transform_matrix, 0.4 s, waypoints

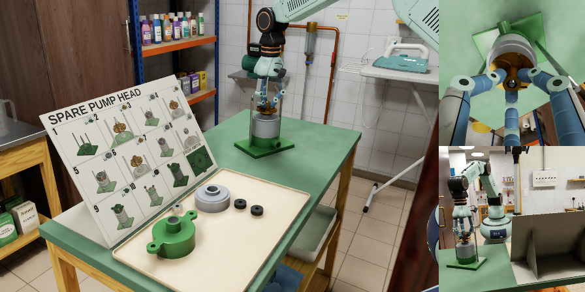R 566 -200 957, 0 0 -100, 96 29 0, 16, tips 0 -16 147, 14 8 147, -14 7 147. Base. Camera 147 805 1296, 46 -78 -42, -86 -51 1
matrix: -0.290 0.957 -0.001 0.566 0.957 0.290 0.000 -0.200 0.000 -0.001 -1.000 0.957; gripper: 0.016; thumb: 0.000 -0.016 0.147; index: 0.014 0.008 0.147; middle: -0.014 0.007 0.147
base: 0.000 0.000 0.000

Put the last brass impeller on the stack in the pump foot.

matrix: -0.290 0.957 0.000 0.566 0.957 0.290 0.000 -0.200 0.000 0.000 -1.000 0.944; gripper: 0.001; thumb: 0.000 -0.008 0.143; index: 0.004 0.002 0.142; middle: -0.004 0.002 0.142
